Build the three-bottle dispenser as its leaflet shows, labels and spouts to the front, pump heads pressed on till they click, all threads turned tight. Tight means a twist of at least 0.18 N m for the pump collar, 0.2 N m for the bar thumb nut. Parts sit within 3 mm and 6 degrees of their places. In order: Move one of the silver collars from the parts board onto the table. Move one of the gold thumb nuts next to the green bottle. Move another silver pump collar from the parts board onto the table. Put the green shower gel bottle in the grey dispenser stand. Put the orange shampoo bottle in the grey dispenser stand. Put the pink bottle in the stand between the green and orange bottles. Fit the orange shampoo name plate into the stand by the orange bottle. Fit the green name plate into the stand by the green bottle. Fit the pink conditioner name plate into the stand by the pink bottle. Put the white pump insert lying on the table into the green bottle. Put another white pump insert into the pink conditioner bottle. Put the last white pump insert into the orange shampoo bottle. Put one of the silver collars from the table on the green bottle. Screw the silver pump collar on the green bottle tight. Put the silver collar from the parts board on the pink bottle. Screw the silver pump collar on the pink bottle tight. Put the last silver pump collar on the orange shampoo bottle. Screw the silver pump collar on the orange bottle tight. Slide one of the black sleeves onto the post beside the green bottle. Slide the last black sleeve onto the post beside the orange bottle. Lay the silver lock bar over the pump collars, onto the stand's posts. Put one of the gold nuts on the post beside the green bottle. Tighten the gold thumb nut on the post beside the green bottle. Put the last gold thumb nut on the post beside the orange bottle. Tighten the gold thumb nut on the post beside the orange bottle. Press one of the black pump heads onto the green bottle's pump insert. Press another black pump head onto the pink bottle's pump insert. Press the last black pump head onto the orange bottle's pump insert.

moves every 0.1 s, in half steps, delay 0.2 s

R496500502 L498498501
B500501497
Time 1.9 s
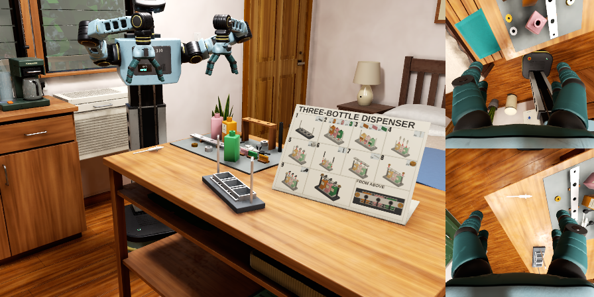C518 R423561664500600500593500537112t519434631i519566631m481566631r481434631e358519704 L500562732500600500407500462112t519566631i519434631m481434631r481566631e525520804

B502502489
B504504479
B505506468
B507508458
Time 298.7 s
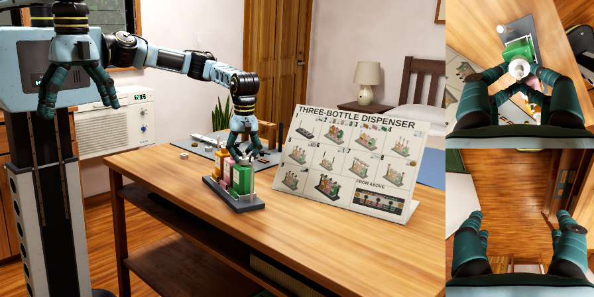C518 R433542444500600500574500567112t519434631i519566631m481566631r481434631e358501458 L517602544500600500400500492024t519519630i519479631m481495625r481505625e482543613

L500498500500524500500
L503498501500524500500
L501498502500526500500
L500498500499526498500
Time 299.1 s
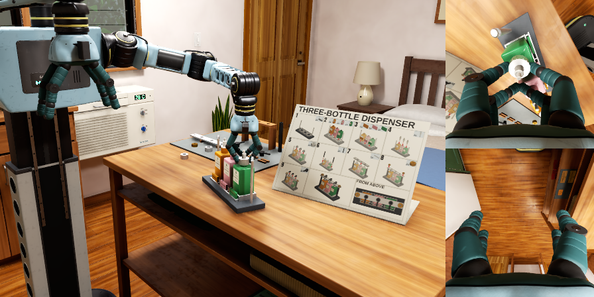C518 R433542444500600500574500567112t519434631i519566631m481566631r481434631e358501458 L518602544500600500400500505024t519519630i519479631m481495625r481505625e482543613

L500500500499526498500
L502500499500524500500
L496498502500500500500
L496498500500492500500
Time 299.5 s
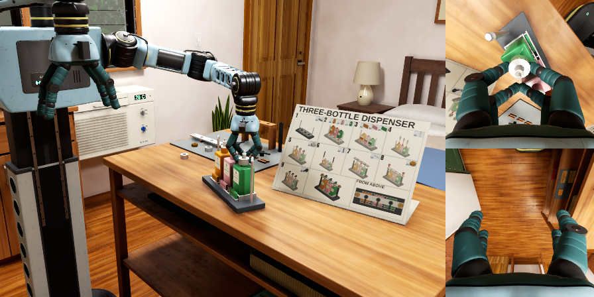C518 R433542444500600500574500567112t519434631i519566631m481566631r481434631e358501458 L518602544500600500402500518024t519519630i519479631m481495625r481505625e482543612

hold
hold
hold
L498498501500506500500
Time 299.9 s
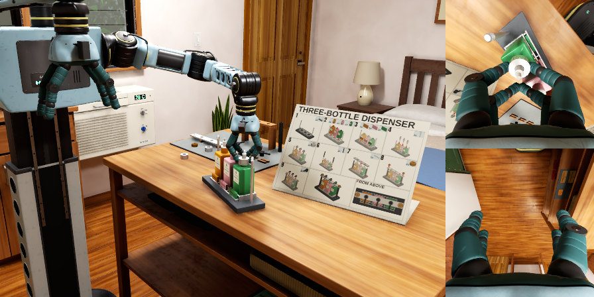C518 R433542444500600500574500567112t519434631i519566631m481566631r481434631e358501458 L518602544500600500402500518024t519519630i519479631m481495625r481505625e482543612

L498498501500512500500
L498498501500516500500
L498498501500518500500
hold
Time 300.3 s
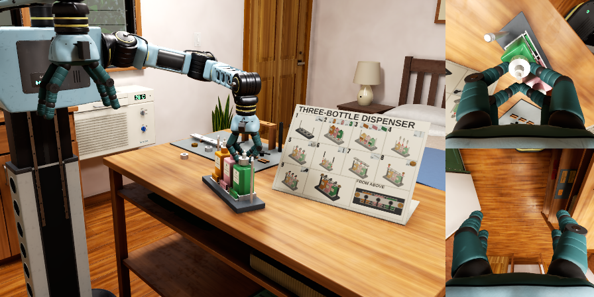C518 R433542444500600500574500567112t519434631i519566631m481566631r481434631e358501458 L518602544500600500402500520024t519519630i519479631m481495625r481505625e482543612

L498498501
hold
hold
hold
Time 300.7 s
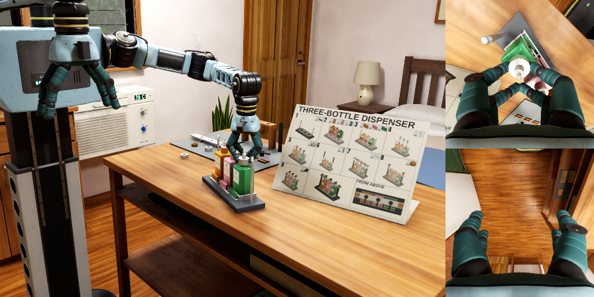C518 R433542444500600500574500567112t519434631i519566631m481566631r481434631e358501458 L519602544500600500404500527024t519519630i519479631m481495625r481505625e482543612

Lt500485495i500526489m500514492r500486492
Lt499500500i500499500m500499500r500499500
Lt500502500i500498500m500498500r500502500
Lt500504500i500496500m500496500r500504500
Lt500509500i500492499m500487502r500515502
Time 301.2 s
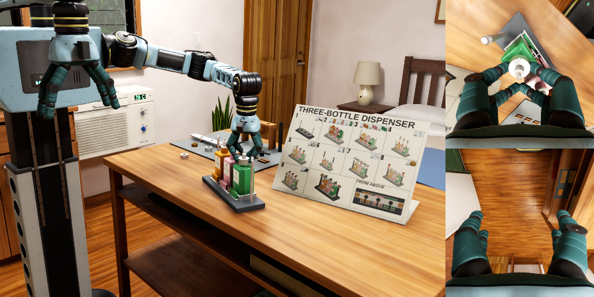C518 R433542444500600500574500567112t519434631i519566631m481566631r481434631e358501458 L519602544500600500404500527026t519520630i519478631m481494626r481505626e482543612

Lt500510501i500491500m500483504r500518504
Lt500505501i500496500m500484504r500517504
Lm500488503r500512503
L496488500
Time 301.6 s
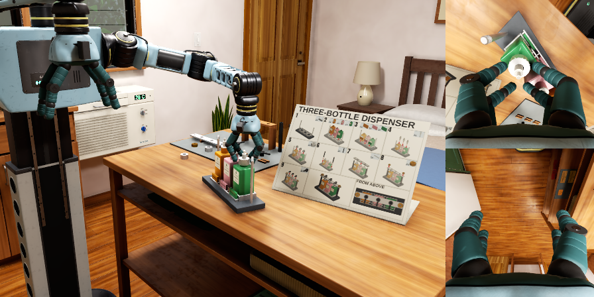C518 R433542444500600500574500567112t519434631i519566631m481566631r481434631e358501458 L519602544500600500404500528041t519528630i519471631m481484628r481517628e482543612

L496470500m500496501r500504501
L496448500t499500500m500497501
L496430502
L491422509500498500500r500501500
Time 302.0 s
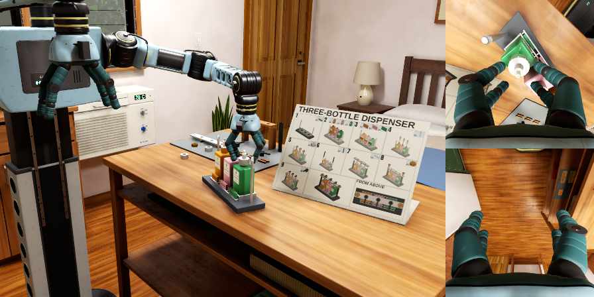C518 R433542444500600500574500567112t519434631i519566631m481566631r481434631e358501458 L519601544500600500404500528043t519529631i519470631m481472631r481528631e482542612

L484424522500492500500
L467434549502482499500
L448446586500468500500
L432462621500460500500
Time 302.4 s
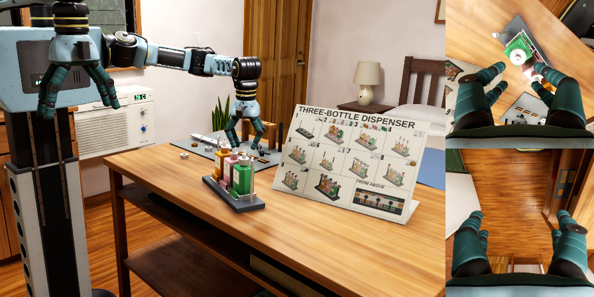C518 R433542444500600500574500567112t519434631i519566631m481566631r481434631e358501458 L518590545500600500404500527043t518529631i519470631m481471631r481529631e483539614

L423478646500458500500
L422494658501460502500
L424510661502462504500e390398618
L428522661502464504500e378400599
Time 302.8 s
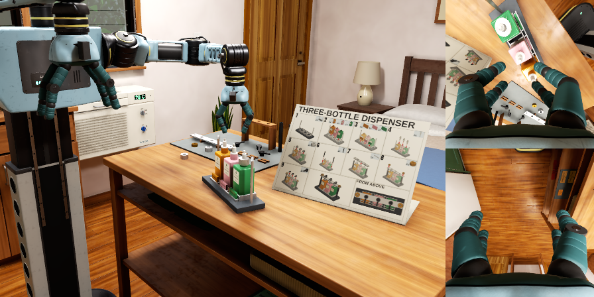C518 R433542444500600500574500567112t519434631i519566631m481566631r481434631e358501458 L510583561502600499400502508043t518529631i519470631m481470631r481529631e476530632

L433530663502466504500e370412583
L439538665501466502500
L443544665499466503500
L448550664499468503500
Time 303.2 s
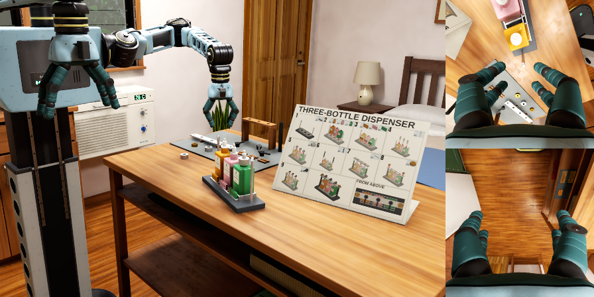C518 R433542444500600500574500567112t519434631i519566631m481566631r481434631e358501458 L499586587501600500401501489043t518529631i519470631m481470631r481529631e457514650

L454556663501468502500e399462523
L460560662500468500500e418476516
L466564660502468499500e434490512
L470568660502468499500e455502510
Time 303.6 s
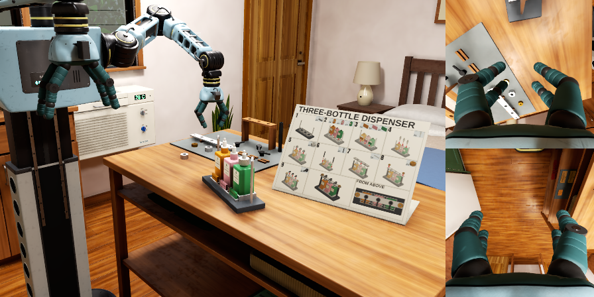C518 R433542444500600500574500567112t519434631i519566631m481566631r481434631e358501458 L491594613500600499404500471043t518529631i519470631m481470631r481529631e437504656

L474574658502466499500e472516510
L478580658502462499500e486526512
L483586655502458499500e502540512
L489580634502462499500e513544511
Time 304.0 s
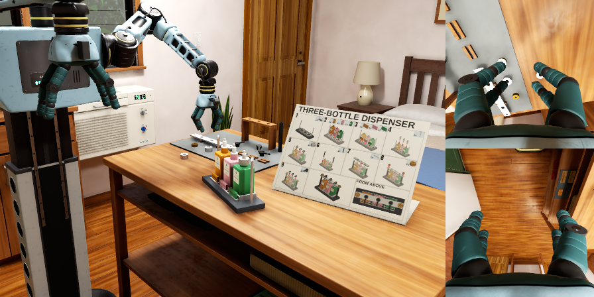C518 R433542444500600500574500567112t519434631i519566631m481566631r481434631e358501458 L487605638500600499411500454043t518529631i519470631m481470631r481529631e428504658

L493564600503470501500e514540509
L496542561504482500500
L497522529
L498508510502496499500
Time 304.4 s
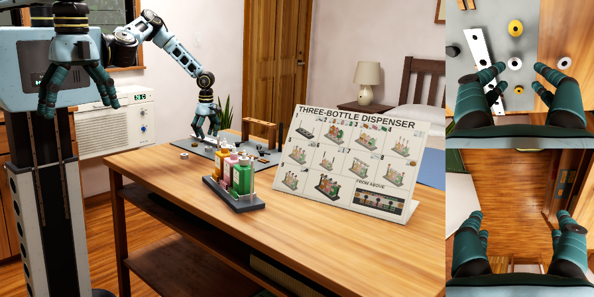C518 R433542444500600500574500567112t519434631i519566631m481566631r481434631e358501458 L485618660500600499422499437043t518529631i519470631m481470631r481529631e428510660

hold
hold
hold
hold
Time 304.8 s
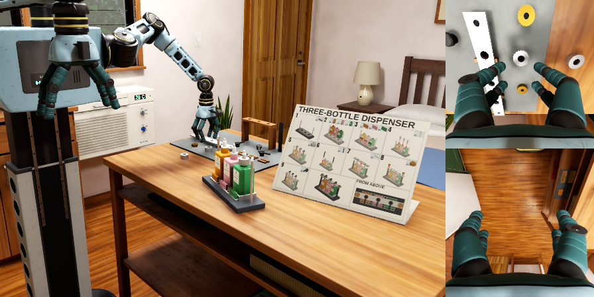C518 R433542444500600500574500567112t519434631i519566631m481566631r481434631e358501458 L485621664500600500425500434043t518529631i519470631m481470631r481529631e429512661

hold
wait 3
L496514497
L495532496500498500500
L495548496
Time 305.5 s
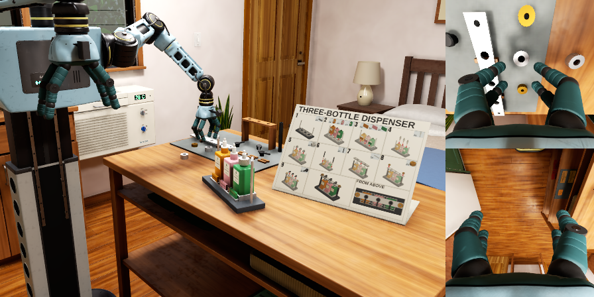C518 R433542444500600500574500567112t519434631i519566631m481566631r481434631e358501458 L485621664500600500425500434043t518529631i519470631m481470631r481529631e429512661

L496556497
L496548497
L496534500
L496518500
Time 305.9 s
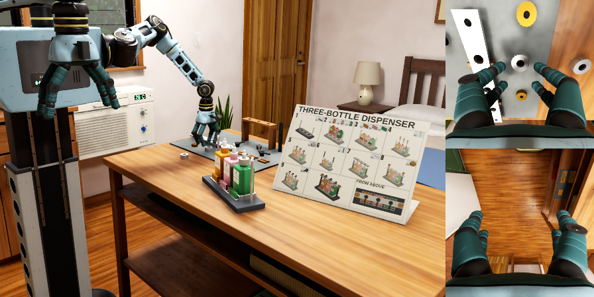C518 R433542444500600500574500567112t519434631i519566631m481566631r481434631e358501458 L484627663500600500426500433043t518529631i519470631m481470631r481529631e433515661

hold
hold
hold
hold
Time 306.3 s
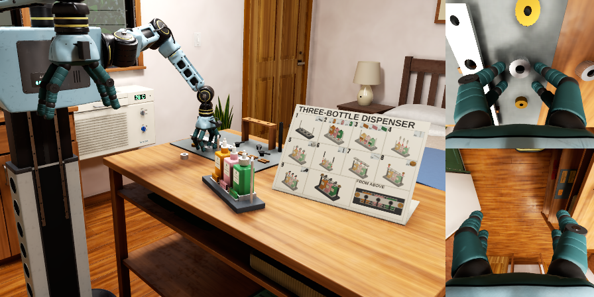C518 R433542444500600500574500567112t519434631i519566631m481566631r481434631e358501458 L484632663500600500426500433043t518529631i519470631m481470631r481529631e435517660

Lt500488500i500512500m500512500r500489500
hold
Lt500492500i500508500m500508500r500492500
Lt500492497i500513496m500513495r500487496
Lt500481491i500530486m500527486r500473487
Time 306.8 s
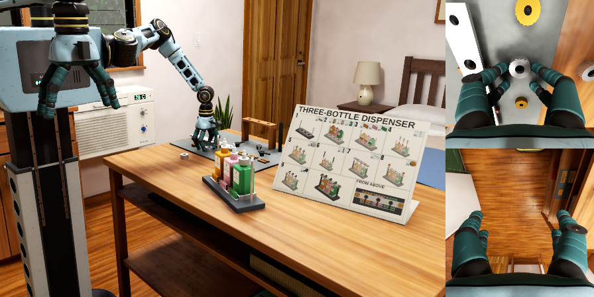C518 R433542444500600500574500567112t519434631i519566631m481566631r481434631e358501458 L484632663500600500426500433029t518522631i519477631m481478632r481523631e435517660

Lt500474487i500540477m500536478r500465479
Lt500477489i500538479m500525485r500475485
Lt500476489i500539478m500520488r500480488
Lt500484493i500526486m500515492r500484492
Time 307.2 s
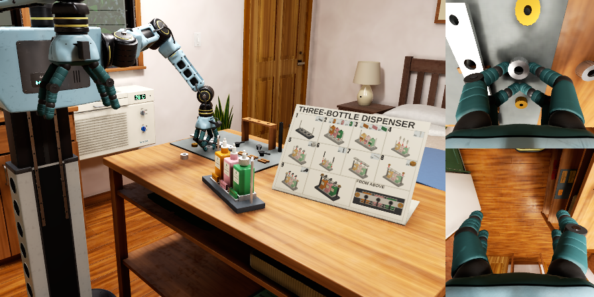C518 R433542444500600500574500567112t519434631i519566631m481566631r481434631e358501458 L484632663500600500426500433024t518519630i519478631m481495625r481506625e435517660

Lt500487495i500521490m500511495r500488494
Lt499492498i500513495m500503499r500495498
Lt499497500i500507498m500497502r500502501
Lt499499501i500504499m500494503r500505502
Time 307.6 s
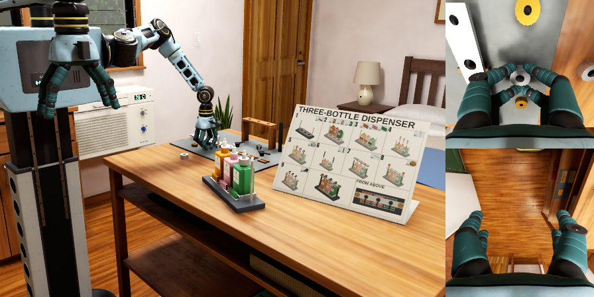C518 R433542444500600500574500567112t519434631i519566631m481566631r481434631e358501458 L484632663500600500426500433008t519512628i519488628m481498625r481504626e435517660

Li500502499m500497501r500502501
Lt500499499i500501499m500501499r500499499
Lt500501498i500499499m500500499r500500499
Lt500503499i500497500m500498500r500503500
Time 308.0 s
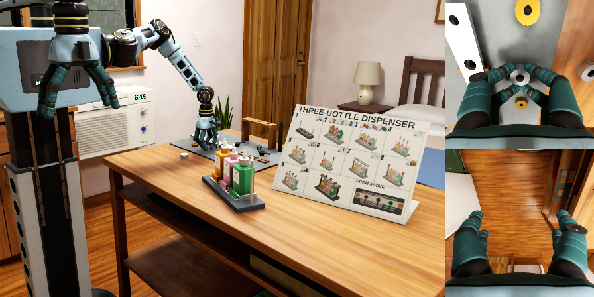C518 R433542444500600500574500567112t519434631i519566631m481566631r481434631e358501458 L484632663500600500426500433011t519514630i519486629m481496626r481506627e435517660

Lt500511501i500489501m500484503r500515503
Lt500517502i500484501m500475504r500524504
Lt500516502i500486501m500475504r500523504
Lt499506501i500493501m500486503r500513502
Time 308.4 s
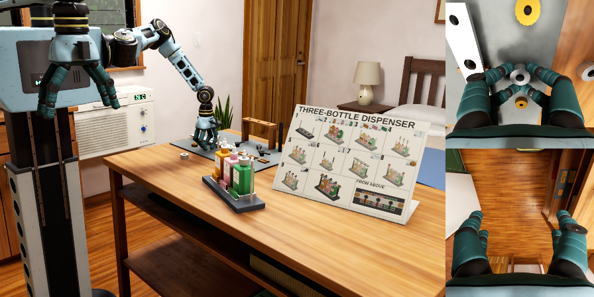C518 R433542444500600500574500567112t519434631i519566631m481566631r481434631e358501458 L484632663500600500426500433019t519518629i519482630m481493626r481509627e435517660

Lr500505501
hold
Lt500499500
hold
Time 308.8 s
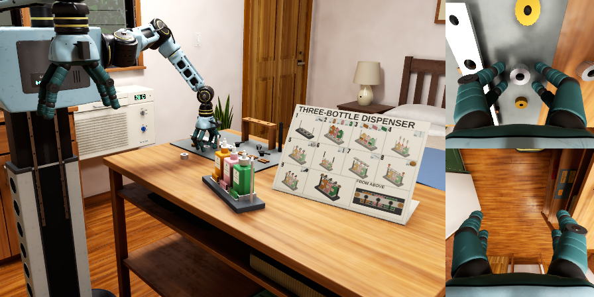C518 R433542444500600500574500567112t519434631i519566631m481566631r481434631e358501458 L484632663500600500426500433044t518530631i519470631m481471631r481530631e435517660

hold
L497482499
L497464499
L497442499
L496430502e462466501
L486446512e461474502
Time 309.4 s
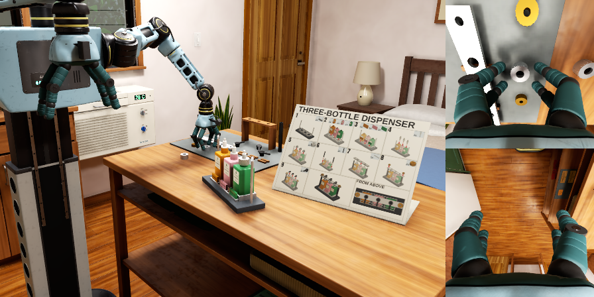C518 R433542444500600500574500567112t519434631i519566631m481566631r481434631e358501458 L484629663500600500426500433044t518530631i519470631m481471631r481530631e434516660

L478468518e468486503
L480488517e483496502
Le494500501
hold
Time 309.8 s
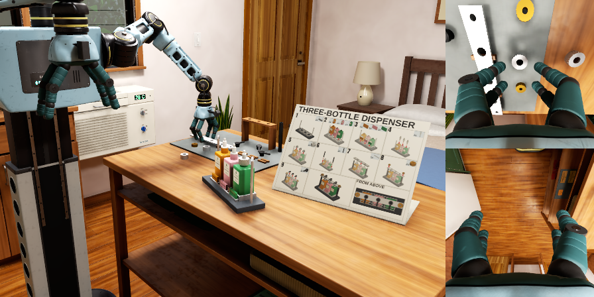C518 R433542444500600500574500567112t519434631i519566631m481566631r481434631e358501458 L482621665501600500426500433044t518530631i519470631m481471631r481530631e429512661

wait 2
L496498500
L496502500
L496516502
L498532501
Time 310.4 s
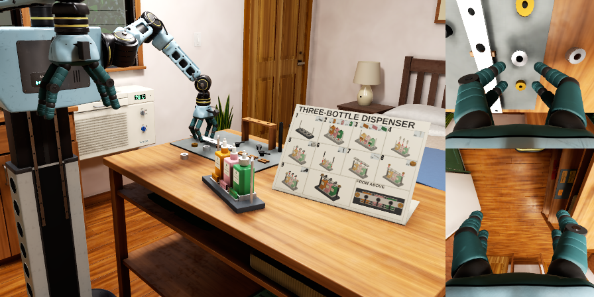C518 R433542444500600500574500567112t519434631i519566631m481566631r481434631e358501458 L482621666500600500426500433044t518530631i519470631m481471631r481530631e427511661

L498546501
L500554500502500499500
L498546501
L498534501
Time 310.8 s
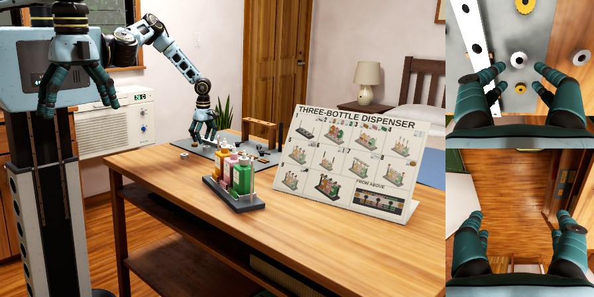C518 R433542444500600500574500567112t519434631i519566631m481566631r481434631e358501458 L481625666500600500426500433044t518530631i519470631m481471631r481530631e430514661

L497518499
hold
hold
hold
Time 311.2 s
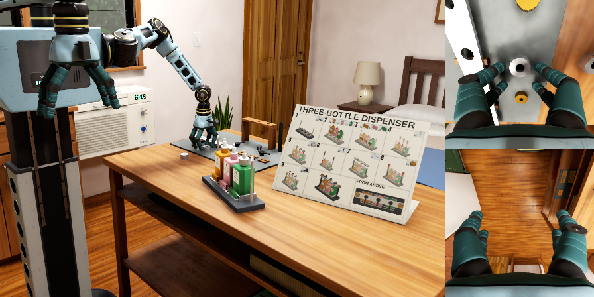C518 R433542444500600500574500567112t519434631i519566631m481566631r481434631e358501458 L482632666500600500426501433044t518530631i519470631m481471631r481530631e433517661

Lt500494500i500506500m500506500r500494500
Lt500488500i500512500m500512500r500488500
Lt500488500i500512500
Lt500496499i500507499m500506499r500494499
